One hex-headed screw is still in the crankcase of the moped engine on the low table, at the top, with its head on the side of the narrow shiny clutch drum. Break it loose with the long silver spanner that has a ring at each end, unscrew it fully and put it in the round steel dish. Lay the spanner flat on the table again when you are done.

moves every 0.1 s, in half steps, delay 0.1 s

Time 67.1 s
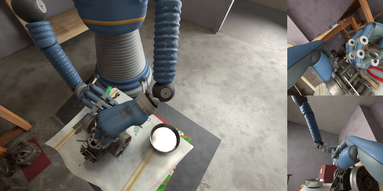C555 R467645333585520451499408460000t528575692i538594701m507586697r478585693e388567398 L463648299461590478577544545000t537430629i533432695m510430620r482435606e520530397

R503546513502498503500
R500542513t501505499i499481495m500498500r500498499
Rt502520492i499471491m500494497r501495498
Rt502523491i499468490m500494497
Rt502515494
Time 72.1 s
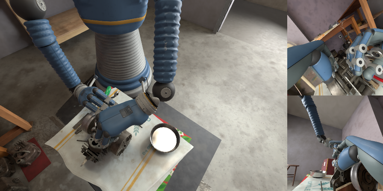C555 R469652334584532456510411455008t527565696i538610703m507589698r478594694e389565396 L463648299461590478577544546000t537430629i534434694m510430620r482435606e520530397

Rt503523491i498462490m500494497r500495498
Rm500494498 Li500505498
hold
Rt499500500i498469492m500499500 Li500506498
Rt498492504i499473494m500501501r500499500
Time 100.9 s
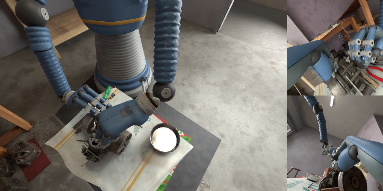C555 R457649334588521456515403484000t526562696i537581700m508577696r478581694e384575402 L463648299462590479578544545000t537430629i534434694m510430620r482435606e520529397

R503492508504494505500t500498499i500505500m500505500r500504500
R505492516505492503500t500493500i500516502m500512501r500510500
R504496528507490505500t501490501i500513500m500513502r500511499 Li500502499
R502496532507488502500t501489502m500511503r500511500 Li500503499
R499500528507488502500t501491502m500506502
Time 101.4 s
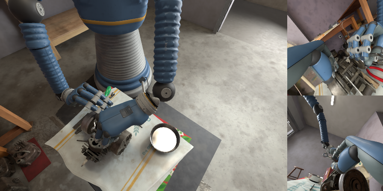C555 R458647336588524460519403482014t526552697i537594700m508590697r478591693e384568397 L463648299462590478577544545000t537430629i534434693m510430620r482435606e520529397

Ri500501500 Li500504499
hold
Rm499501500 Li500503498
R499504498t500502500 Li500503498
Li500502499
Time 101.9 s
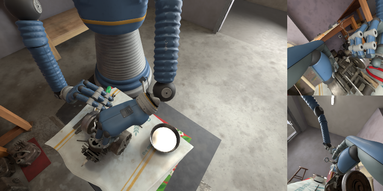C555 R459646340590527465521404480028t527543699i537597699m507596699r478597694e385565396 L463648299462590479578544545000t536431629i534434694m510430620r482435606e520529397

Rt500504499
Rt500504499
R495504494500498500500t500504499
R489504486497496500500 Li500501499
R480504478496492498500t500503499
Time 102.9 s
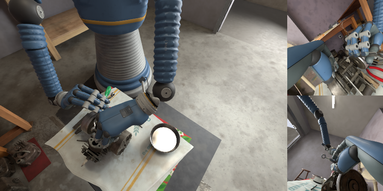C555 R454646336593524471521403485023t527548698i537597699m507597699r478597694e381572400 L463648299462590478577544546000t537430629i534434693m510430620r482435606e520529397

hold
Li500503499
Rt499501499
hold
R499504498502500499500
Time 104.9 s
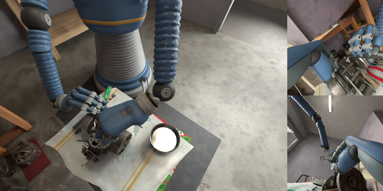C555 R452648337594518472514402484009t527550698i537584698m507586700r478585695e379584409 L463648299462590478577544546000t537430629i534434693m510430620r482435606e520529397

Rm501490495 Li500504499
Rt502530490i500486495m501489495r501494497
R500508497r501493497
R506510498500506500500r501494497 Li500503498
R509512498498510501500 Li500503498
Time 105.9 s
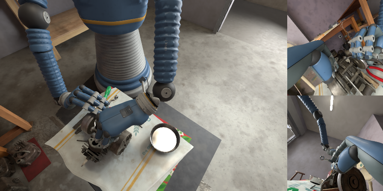C555 R454649337591518464514402486007t527551698i538584699m507585700r478585694e381580406 L463648299462590479577544545000t537430629i534434694m510430620r482435606e520529397

R497504500503504498500 Li500502499
R494502499503502498500i498484493r500497499
R494500499
hold
Li500502499
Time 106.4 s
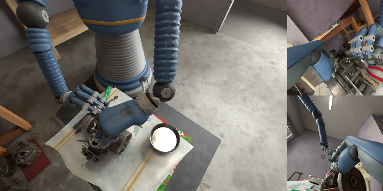C555 R454649337591518462513402484007t528552697i536585699m507584699r478582693e381578404 L463648299462590479577544546000t537430629i534434694m510430620r482435606e520529397

hold
R499504498502500499500
Li500503499
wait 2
R499500498 L503542508
R500492500t500529491i500483493 L505534509i500502499
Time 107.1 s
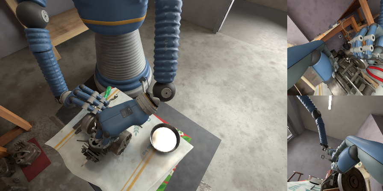C555 R454649337591518462512402483006t528552697i536585699m507584699r478581693e381578404 L463648299462590479577544545000t537430629i534434694m510430620r482435606e520529397

R502476503 L509514511499498496500
R506462508501500502500 L517490512499496496500
R511450514501504504500e496402442 L531460511500492497500
R516442523505508509500e485384436 L549428507500486497500
R522440534507512515500e478370436 L563410506500480497500i499500500
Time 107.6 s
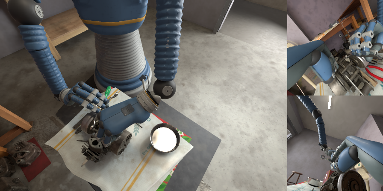C555 R454644338590519461513402482006t528552698i537585699m507584699r478581693e382568397 L466647301464590478577543547000t537430629i533433694m510430620r482435606e521522396

R526444543510516520500e476368443 L571408506500476497500i499494503
R531450547513520523500t499529490e483374452 L578420512502474499500i498491504
R536458546517522525500 L590432524502472499500i499493503
R542470541520524525500 L601446541502470499500
R544484534523526526500 L607460556502468499500
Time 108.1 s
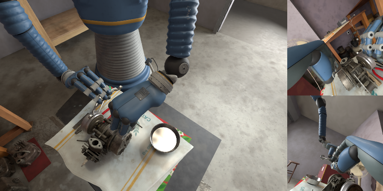C555 R459634345579535449523407472006t528552698i537585699m507584699r478581693e378541386 L481630302469591471568542560000t537430629i532423698m510430620r482435606e530496397

R545496528524528524500 L613474566502466499500
R544504524526528523500 L615482572503466498500
R544508521526528523500 L615484575503468498500
R545508518526528523500 L615484575503468498500
R544512517527530522500 L616484574503468498500
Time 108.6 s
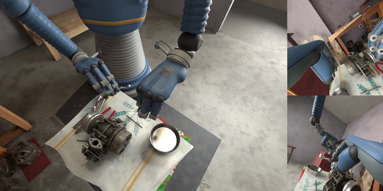C555 R467634350558557442530419450006t528552698i537585699m507584699r478581693e383527383 L505623314477591464551542575000t537430629i532423698m510430620r482435606e541480402

R541516513530530519500 L616486574503466498500
R536522507531530517500e552468502 L618486573503466498500
R532528502533532512500 L616486574503466498500
R533532500533532512500 L618484573503466498500e541464526
R532534498534534511500t498529490i499482493r501499500 L616486574503466498500e541468526
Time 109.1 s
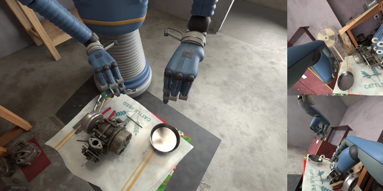C555 R475638352535576446526436428006t528552698i537585699m507584699r478581693e391520383 L530619330487591460532542585000t537430629i532423698m510430620r482435606e550470407

R532532498534532511500 L617484571503466498500e541470526
R530534497534532511500 L617486571503466498500
R528536496533532510500 L617484571503464498500
R523540494533532507500 L617486571502464499500
R519546492534534501500 L617486571500464497500
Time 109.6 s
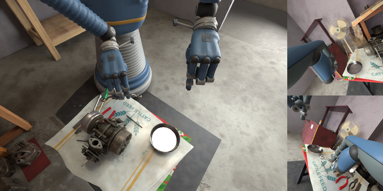C555 R480646352516590460510458410006t527552698i538585699m507584699r479582693e398519384 L554616345498591459510541591000t537430629i532423698m510430620r482435606e558464413

R513550490534534498500 L618486570500466497500
R511554489533534497500 L618484570503466498500
R507554487533532497500e513542507 L618484570503464498500
R507556489530532497500e512546509 L614484568503464498500
R504556489529530495500 L606486564502466496500
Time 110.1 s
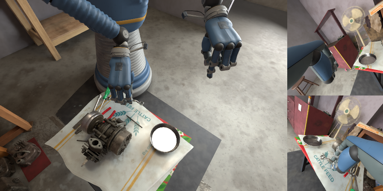C555 R483657351508598481487483402006t527552698i538585699m507584699r479582693e401525385 L579612360508591460488541591000t537430629i532423698m510430620r482435606e568460419

R501556492525526496500 L592488552500472497500
R499552493519520495500 L566492539500480497500
R499546496513516495500 L543496522500486497500
R498534497509510495500 L521498511
R498522497505506496500
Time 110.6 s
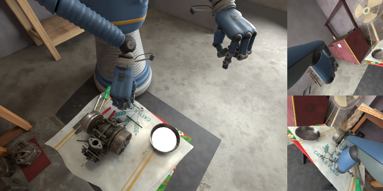C555 R484668350508600498468501405006t527552698i538585699m507584699r479582693e402534387 L597610371516591462472541587000t537430629i532423698m510430620r482435606e574457425

hold
R499504498
hold
hold
R498502501500502500500
hold
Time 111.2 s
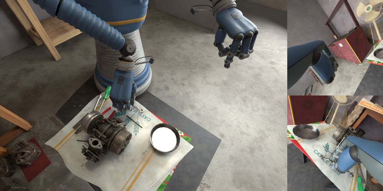C555 R484671350509600500466503406006t527552698i538585699m507584699r479582693e402536387 L598610371517591463471541587000t537430629i532423698m510430620r482435606e573457424

Rt498529490i498482492m500492496 L496502498
hold
hold
hold
hold
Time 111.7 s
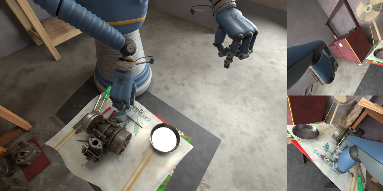C555 R484671350509600500465503406006t526552698i536585699m507584700r479582693e402536387 L598610371517591463471541587000t537430629i532423698m510430620r482435606e573457424

R499504498501500502500
R499508498
R502514499501500504500
R500516500501500504500i500481491r500499500
R500516500501500504500
R499514498
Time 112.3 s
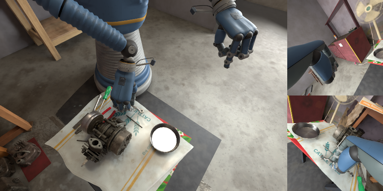C555 R484673350507600501465503406006t526552698i537585699m507584700r479583694e404537388 L598610371517591463471541587000t537430629i532423698m510430620r482435606e573457424

R499514498t498528490r500497499
R499516498
R499514498
R500514500
R498510501
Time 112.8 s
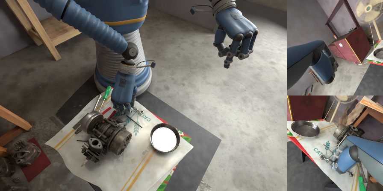C555 R484676350506600501465503406007t526552698i537585699m507584700r478583694e405539389 L598610371517591463471541587000t537430629i532423698m510430620r482435606e573457424

R498510501
R498502501
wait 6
Rt499522494i499487495m501494497
Rt500507498i500495498m500498499r500499500
Rt500499500i500501500m500501500r500501500
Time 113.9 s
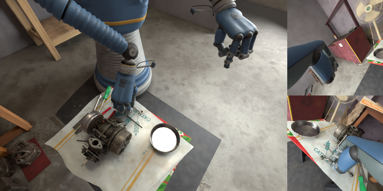C555 R484676350506600501465503406007t526551698i537585699m507584700r478583694e406539389 L598610371517591463471541587000t537430629i532423698m510430620r482435606e573457424

Rt500498500i500502500m500502500r500503500
Rt500498500i500503500m500503500r500504500
Rt500497500i500504500m500504500r500505500
Rt500491500i500514501m500515500r501510499
Rt500495500i500513501m500515500r500517500
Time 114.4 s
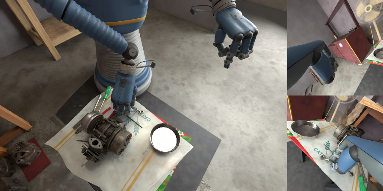C555 R484676350506600501465503406017t526547698i537590699m507589700r478588694e405539389 L598610371517591463471541587000t537430629i532423698m510430620r482435606e573457424

Rt501500500i500510501r500512500
Rt501504500r499508500
Rt500504500
Rt500502500
hold
hold
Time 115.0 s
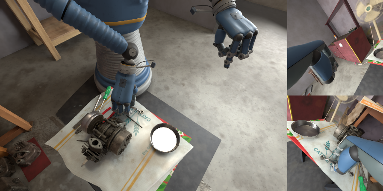C555 R484676350506600501465503406030t526546698i537602700m507603700r478604694e405539389 L598610371517591463471541587000t537430629i532423698m510430620r482435606e573457424

hold
R498500501
hold
R498500501
R498500501
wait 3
R499494498
R499482498
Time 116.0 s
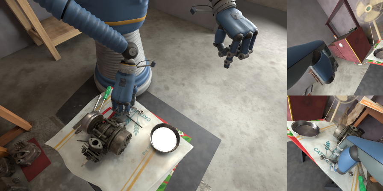C555 R484675351506600501465503406030t526546698i537602700m507603700r478604694e405539389 L598610371517591463471541587000t537430629i532423698m510430620r482435606e573457424

R498458497
R496432495498502501500
R494402492494506505500
R493380491491510507500
R490370487487512510500e514418492
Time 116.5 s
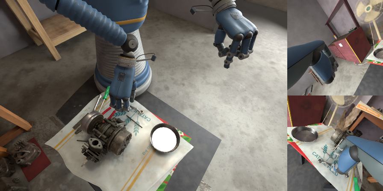C555 R483663350506600498463500407030t526546698i537602700m507603700r478604694e404531387 L598610371517591463471541587000t537430629i532423698m510430620r482435606e573457424

R489372486487512510500e516422495
R490398487490510510500e514438499
R491428489493508508500e516460500
R493462495497506505500e517482502
Re515490503
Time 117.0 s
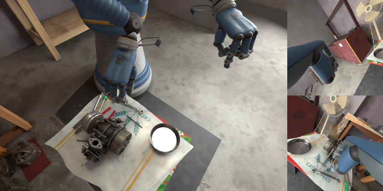C555 R481640347500599490457491410030t526546698i537602700m507603700r478604694e404516385 L598610371517591463471541587000t537430629i532423698m510430620r482435606e573457424

hold
hold
hold
hold
hold
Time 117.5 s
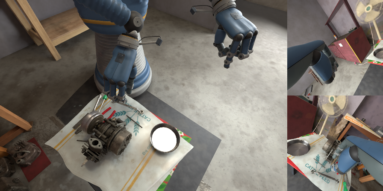C555 R481639347499599489456490411030t526546698i537602700m507603700r478604694e405515385 L598610371517591463471541587000t537430629i532423698m510430620r482435606e573457424

Ri500501500
Rt500494501i500510502m501495496r500498499
Rt499474504i496530504m502477477r501482488
Rt500453502i493547501m502471451r503464462
Rt501450497i492545496m502477437r504463431
Rt501466495i494530494m502492451r503484434
Rt500481496i496516496m501497478r500500460
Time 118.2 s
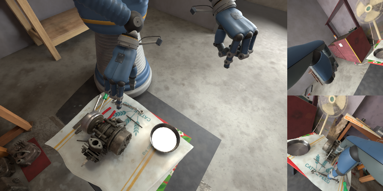C555 R481639347499599489456490411084t526501700i530651702m509571646r481565648e405515385 L598610371517591463471541587000t537430629i532423698m510430620r482435606e573457424

Rm501500492r500502485
Rm500501496r500500495
R499502498t500503501i500496501r500500498
R495500494t500511502i500489502
R489498489498500501500i500487501
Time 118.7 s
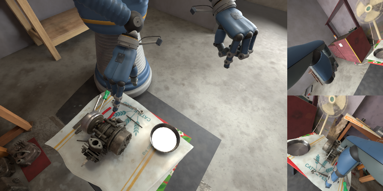C555 R481639347499599489456490411108t526483696i526664698m510570620r482564606e405515385 L598610371517591463471541587000t537430629i532423698m510430620r482435606e573457424

R477492477497502502500t500512500i500493499
R467488465497502502500t500510500i500496498
R457482455494504502500t500510500i500492499
R451480447494504502500t500511500i500488500
R448478444492506503500t500511500i500488500
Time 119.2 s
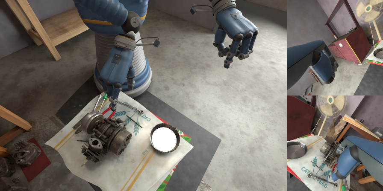C555 R477637341497599487455487412080t526502698i527646700m510570620r481564606e403513384 L598610371517591463471541587000t537430629i532423698m510430620r482435606e573457424

R448478444494506505500t500510500i500488500
R448478444494506505500t500510500i500488500e482492496
R448478444494506505500t500509500i500488500
R448478444492506503500t500509500i500488500
R447476442492506503500t500509500i500488500
